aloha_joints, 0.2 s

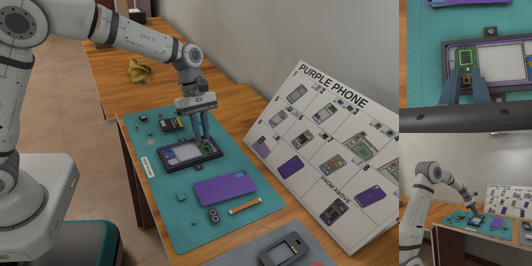R joints -22 23 94 -36 68 106, 605 88 37, 21 -50 -84, -93 -37 -1, 16. Torso joints 280. Base. Camera 529 -441 513, 9 75 -66, 100 -7 6
[-0.381, 0.396, 1.641, -0.630, 1.178, 1.847, 0.14, 0.280, 0.000, 0.000, 0.000]

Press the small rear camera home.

[-0.380, 0.397, 1.632, -0.622, 1.188, 1.834, 0.11, 0.280, 0.000, 0.000, 0.000]
